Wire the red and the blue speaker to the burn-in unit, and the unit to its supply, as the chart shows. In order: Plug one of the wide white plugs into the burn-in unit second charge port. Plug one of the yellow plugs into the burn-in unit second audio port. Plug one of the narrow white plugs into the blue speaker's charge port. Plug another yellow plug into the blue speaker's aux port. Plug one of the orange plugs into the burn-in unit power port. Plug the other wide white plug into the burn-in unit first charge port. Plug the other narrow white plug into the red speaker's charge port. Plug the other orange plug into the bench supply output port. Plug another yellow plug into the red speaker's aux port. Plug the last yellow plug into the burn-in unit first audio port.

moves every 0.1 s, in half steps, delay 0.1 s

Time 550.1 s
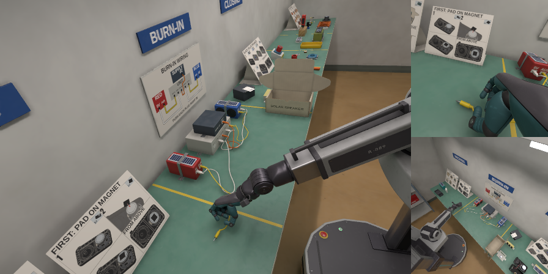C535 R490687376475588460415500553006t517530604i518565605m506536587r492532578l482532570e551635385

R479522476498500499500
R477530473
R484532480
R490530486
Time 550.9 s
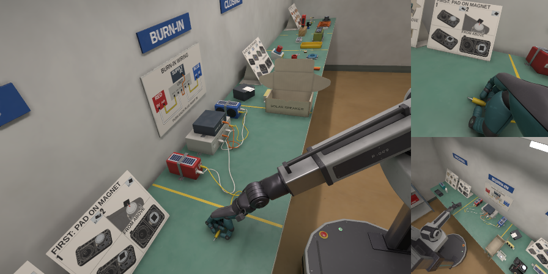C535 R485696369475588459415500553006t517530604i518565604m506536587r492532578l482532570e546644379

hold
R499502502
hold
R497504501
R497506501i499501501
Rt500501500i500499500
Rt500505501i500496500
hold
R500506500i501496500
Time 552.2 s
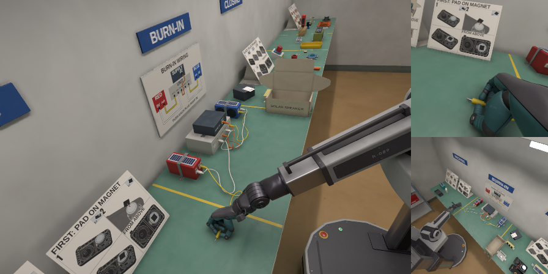C535 R485697369475588459415500553000t518535603i519558604m506536587r492532578l482532570e546644379

Rt499501500i500499500
Rt500504498i501497498m500499497r500499497l501500498
R497506503t500506497i501494496m500498496r500499496l502499496
Rt500506497i501493496m500498496r500499496
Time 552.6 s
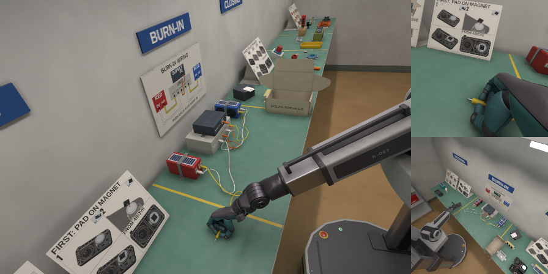C535 R485697369475588459415500553000t519536603i519557603m506536585r492531577l482532569e546644379

Rt499507497i501492496m500498496r500499496l502499496
Rm500498496r500499496l501499496
Rm500499496r500499496l501499496
Rm500499496r500499496l501499496
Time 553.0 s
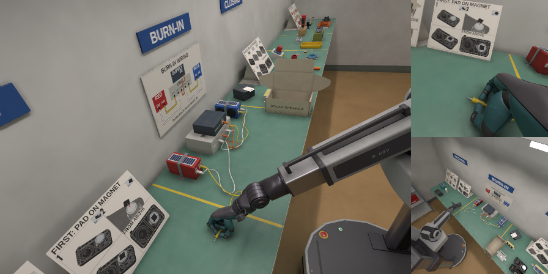C535 R485697369475588459415500553000t519537603i519556603m507533580r492530572l483530563e546644379

Rm500499496r500499496l501500497
Rt500508496i502492495m500499496r500499496
R498498506t500508495i502491495m500499496r500499496l500501498
R501490511500502500500m500499496r500499496
R506484521500508500500t499507495i500493496m500500496r500500496l500501498
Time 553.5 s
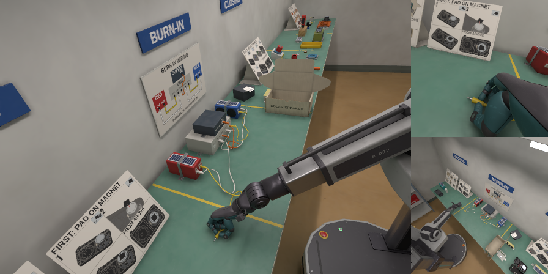C535 R485696370475588459415500553000t519537604i521556603m507532574r492528567l484530559e546643380

R512480532498516499500t499504497i499496498
R518480546498528499500t500503497i500497498m500501498
R524482559500542500500r499501498
R527486564500552500500t500504497i501496498
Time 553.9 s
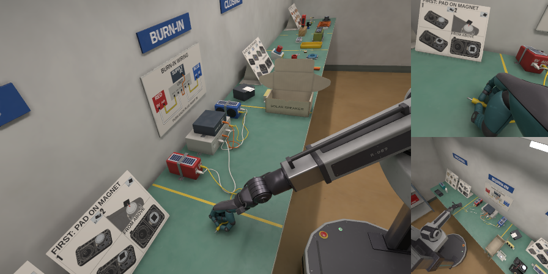C535 R488693376470587462422501563000t518537604i519556603m507532571r492529565l483531557e549640381

R526488566500558500500t500505496i501495497
R525492568502562501500t500506496i501494497
R524494565503564499500t500507495i501493496
R523496563501564498500t500508494r500500498
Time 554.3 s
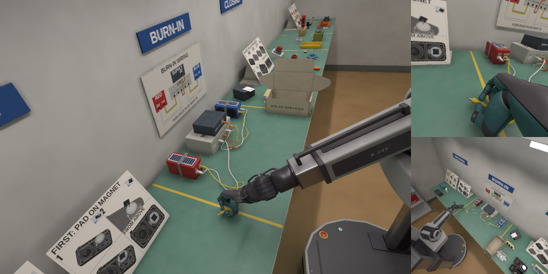C535 R494690392456587479459501591000t518537604i519556603m507533570r492529564l483531557e553637380

R522496560501564498500i502492495m500500499
R522498560503564499500t501510494i502491495
R522500560503564499500
R522500560501562498500
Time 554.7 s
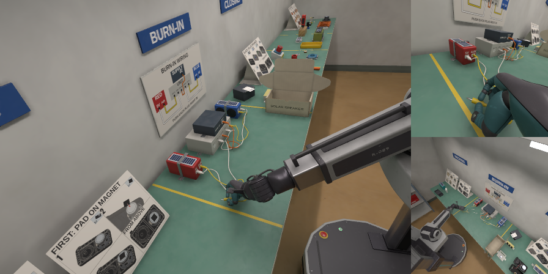C535 R499689406451587502505501600000t518537604i522556603m507533570r492529564l483531556e547637379

R521500562501562498500
R522502567501562498500
R521504568501562498500t502511493i498491495
R521504568501556498500
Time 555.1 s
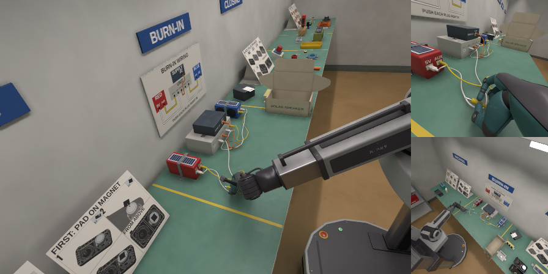C535 R504688420457587523548501588000t518538604i523555603m507533570r492529564l483531556e537637384

R520506564501548498500
R517510555499536497500
R512512540499524497500
R507508523500512500500t502510493i498492494
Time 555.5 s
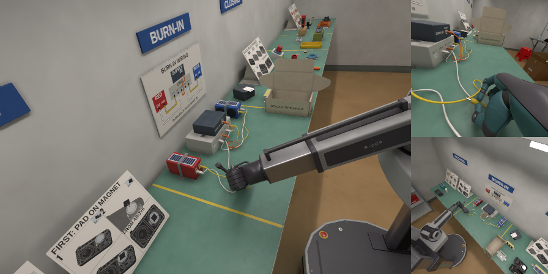C535 R509690433467588535573501568000t518538604i523555604m507533570r492529564l483531556e530639393

Rt503507495i498495496
Rt502506496
Ri499495497m500500501r500500499
Ri500495497l501500501
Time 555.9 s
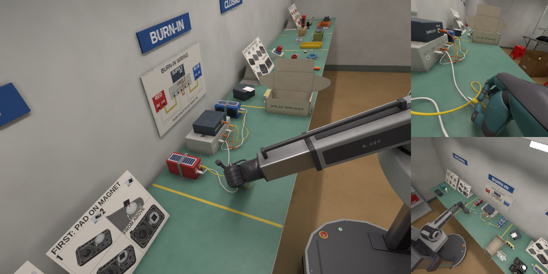C535 R509690435467587536575501566000t519538605i520556604m507533570r492529564l483531556e530639394

Rl501500502
hold
Rt499503499i501496497l500500501
Rt499504499i501495497
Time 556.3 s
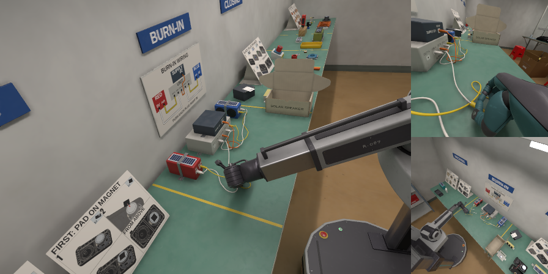C535 R509690435468587536575501566000t519541602i520553602m507533570r492529564l483531557e530639394

R500500500t499503499i501496498m500500501r499500500l500500502
R503500497t500499500i500501500m500500503r499500503l500501504
R503500497t499497501i499504501m500502510r499502510l500501510
R503500499t499493501i498509502r500501508
Rt499491502i498511502m500503509
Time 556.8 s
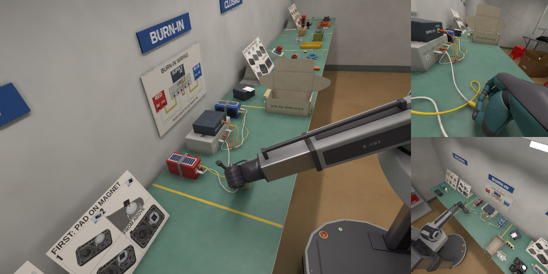C535 R510690434468587536575501566000t518540603i520555603m507533577r492530571l482532563e531639394

Rt500492501r500501503
Rr500501503l500501502
Rm499501503l500501502
Rr500501502l500501502
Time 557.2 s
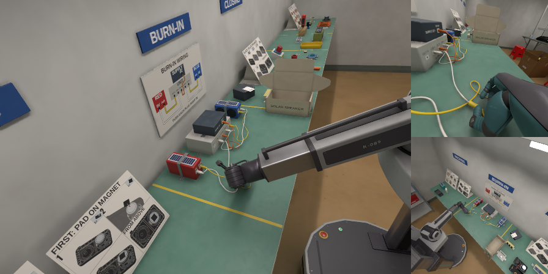C535 R510690434468587536575501566005t518531604i518565605m506536584r492531577l482533568e531639394

Rl500500503
Rm500500502
Rl500500501
Rl500500501
R497502503499502497500t500501499i500499500
R494506504499508497500t500504499i500496499m500499498r500499498l501500499
R491510508497512497500t500501500i500499500m500500499r500499500l500500501
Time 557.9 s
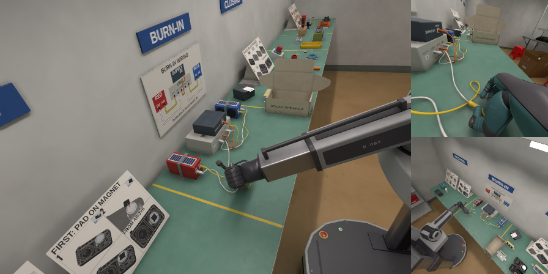C535 R510691434469588536576500565004t518531604i518565605m506536587r492532578l482532570e529640394

R491512508495516496500m500501500l500500501
R494512506497512497500m500501501l500500501
R496514505499506497500
R499516504
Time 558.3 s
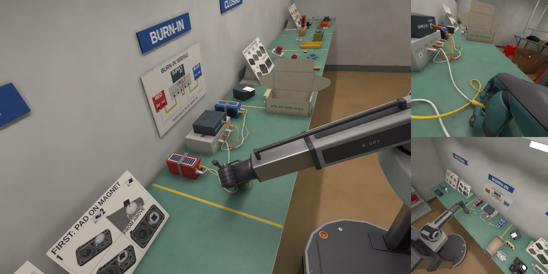C535 R508693435474589537582500558003t518532604i518564605m506536586r492531579l482532571e524642396

R499516502
R500510500
hold
R499502502
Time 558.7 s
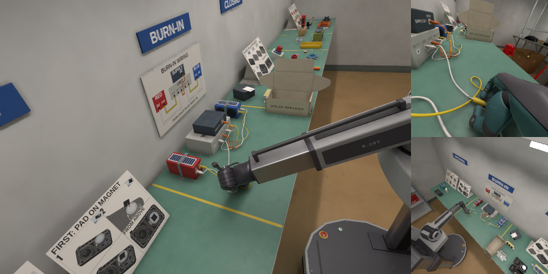C535 R508696435475589537582499557003t518532604i518564605m506536586r492531579l482532571e523644396

hold
hold
hold
R499504502t500502500i500499500
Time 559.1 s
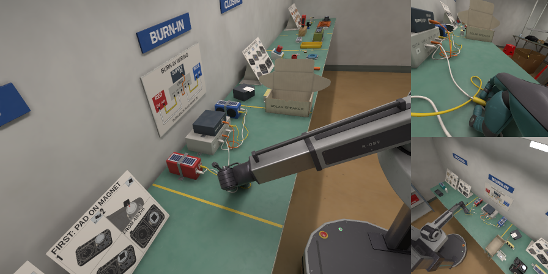C535 R508696435475589537582500557003t518532604i518564605m506536586r492531579l482532571e523644396

Rt500505500i501495499
hold
hold
Ri500496499
